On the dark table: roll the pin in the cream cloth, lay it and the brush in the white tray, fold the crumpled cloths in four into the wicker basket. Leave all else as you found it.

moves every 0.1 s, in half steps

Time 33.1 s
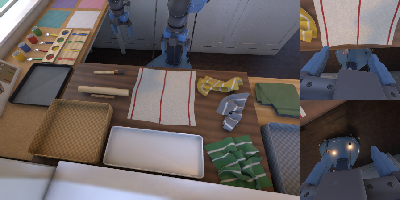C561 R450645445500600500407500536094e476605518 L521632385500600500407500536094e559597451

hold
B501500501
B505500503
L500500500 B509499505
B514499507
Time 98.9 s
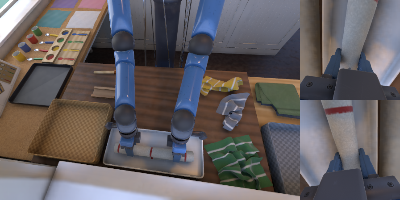C561 R468673280496594466488466407040e465606379 L518672274496594466512534593040e545607369

R500500504
hold
hold
hold
L500500502
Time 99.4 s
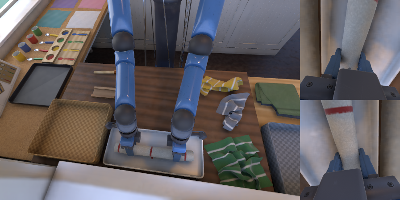C561 R468673280496594466488466407040e465607379 L518673274496594466512534593040e545608370

R500502502 L502502502
R500504502 L502504502500502498500
R500504502 L500504502
R500504500 L500504502
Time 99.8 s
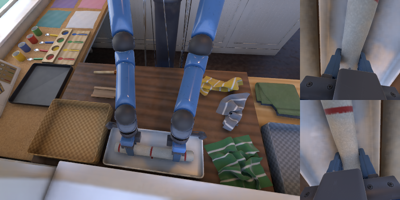C561 R468674281496594466487466407040e465607380 L518674274496594466513534593040e545608370

R500504500 L500504502
R500504502 L500506502
R500504502 L500506504
R500506502 L500506502
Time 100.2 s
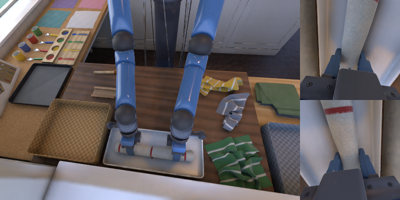C561 R469675281496594466488466407040e465607380 L518675275496594466512534593040e545608370

R500508502500502500500 L502508502
R500510502 L500508502
R500500500 L500500500
hold
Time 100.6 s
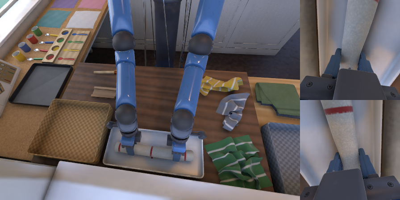C561 R469674281496594466487466407040e465607380 L518675275496594466513534593040e545608370

R500500498500500500500
hold
hold
hold
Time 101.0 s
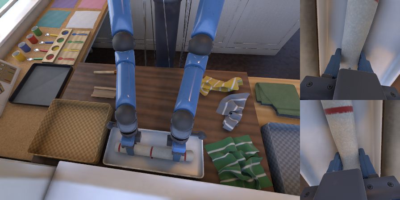C561 R469674281496594466487466407040e465607380 L518675274496594466513534593040e545608370

R500500498500502500510 L500500500500502500510
R500500498500502500508 L500500502500502500508
L500500502
hold
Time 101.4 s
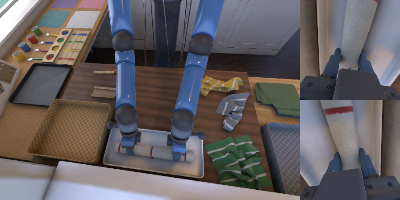C561 R469674281496594466487466407047e465606379 L518675275496594466513534593049e545608370

hold
R500498502500500500506 L500498500500502500506
R500498502
hold
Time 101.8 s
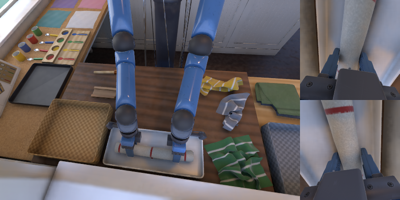C561 R469674281496594466487466407054e465607379 L518675275496594466514534593053e545608370

hold
hold
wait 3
R500490504498500500503 L500490502500500500503
R501480508 L500480506
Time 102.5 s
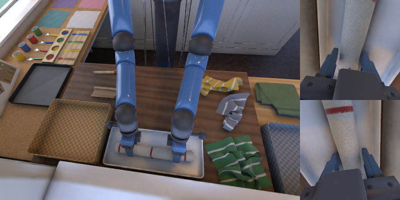C561 R469673281496594465487465407054e465608380 L518673275496594466514534593054e545608370

R501468512500500500500 L501468512
R503460516 L501460516
R503458518 L501456516
R503458516 L501460516
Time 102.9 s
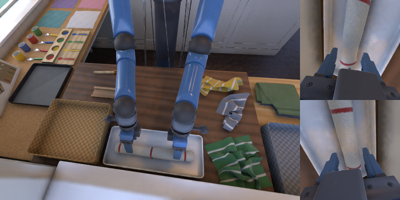C561 R469665285496594466487465407057e465612384 L518665278496594466514534593057e546612374

R501466512 L501466512
R501476508 L501476508
L500488504
R500498502
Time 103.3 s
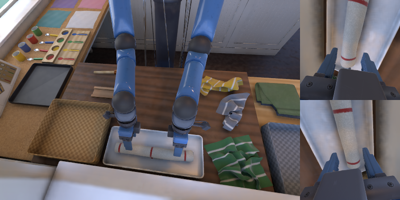C561 R469661286496594466487465407057e465613386 L518660280496594466514534593057e546614375

hold
hold
R497494518 L515490509498498500500
R493486539498500500500 L532480522
R486480559 L548470535496500500500
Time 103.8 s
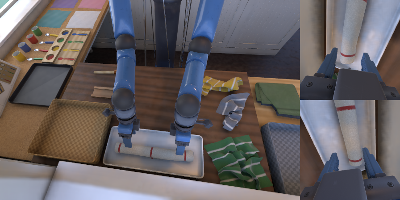C561 R468659290496594465487465407057e464617389 L522659282496594465513535593057e548616377

R483474575496498500500 L559462544494500500500
R479476582 L565460548492498501500
R477480582498498502497 L565462548492498501497
R471490580500498502500 L565472550
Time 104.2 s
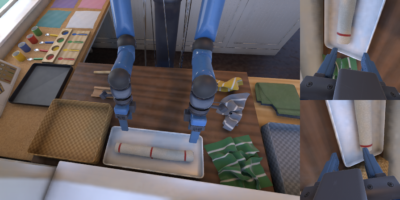C561 R464654307496593463489462408057e462628404 L535650292495591460512540591057e555625388

R463498579 L566482554498500500500
R461504579502498500500 L566490558498500500496
R461504581 L566492560498500500500
R461502581502498502500 L566492562498498500500
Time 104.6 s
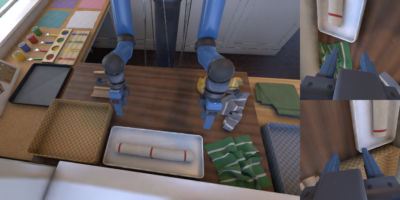C561 R456654325496593463490463408054e459635418 L550647304495591458512542590053e561632398

R461502581502498502497 L566492562498498500497
R461504579502498502500 L566494560496500500500
R461504579502498500500 L566494560
R461504579502498500500 L566492560498500500500
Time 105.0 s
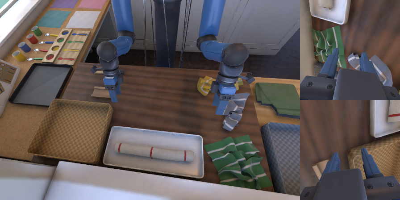C561 R447655342496593464492464407051e457639433 L564645317495589456512545589050e566637410

R463504579502498502497 L566492560498498500496
R463502579502498502500 L566494560498498500500
R461502579 L566494560498500500500
R461502579502498500500 L564492560498500500500
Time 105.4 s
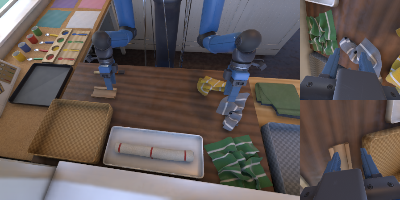C561 R439655360496593464493464407048e458640448 L579644331494588454511547588046e569639421

R461504581502498502500 L564492560498500500497
R463504579502498502500 L566492560498498500500
R463504579504498502497 L566492560498498500500
R467512578508500499500 L566492560498500500500
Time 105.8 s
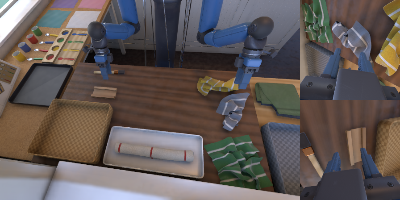C561 R431656377496594466495466406048e464640460 L593642344494587452510549587043e570640429

R471524578512500499500 L564494558498500500497
R477534578516500499500 L551496547
R486530557514500499500 L536496534
R494516524508500499500 L519498517
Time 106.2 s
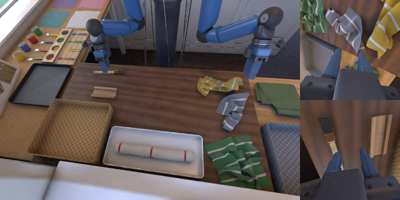C561 R426662393498597475495474403045e471638466 L605641355494587451510550586040e570640432

L506500504500500498500
hold
hold
R498506506506500500500
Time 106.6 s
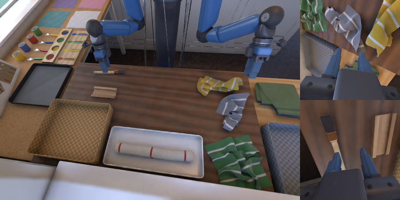C561 R425663393498597476495476403045e471638466 L605641355494587450510550586040e569640432

R499516512512500499500
R497524518520500499500
R495532522526500498500
R498534524526500498500
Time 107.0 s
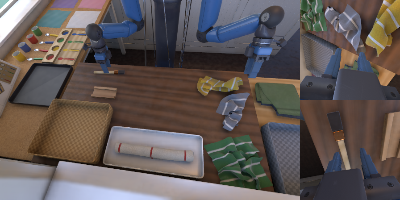C561 R425668397498599490495490401045e469639464 L605641355494587450510550586040e569640432

R497536522522500499500
R499536512514500499500
R500534504
R500528502
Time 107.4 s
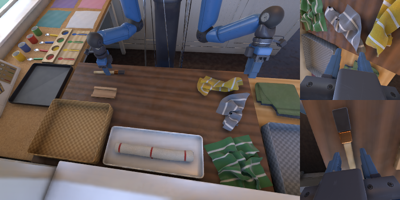C561 R425676400499600501495501400045e468639463 L605641355494587451510550586040e569640432

R500522502
R500512500
hold
hold
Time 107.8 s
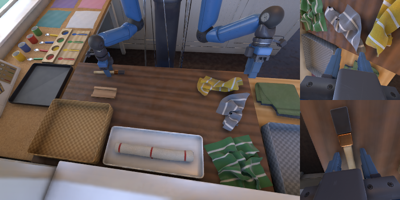C561 R425679400499600501495501400045e469639464 L605641355494587451510550586040e569640432

R500498500498498498487
R500498498498498498475
hold
hold
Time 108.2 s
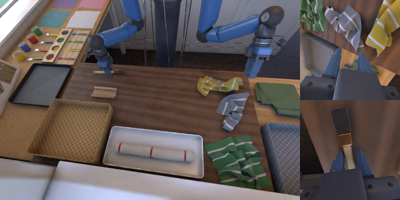C561 R425679400500600500496500400023e469639464 L605641355494587451510550586040e569640432

hold
R500500500500500500480
hold
hold
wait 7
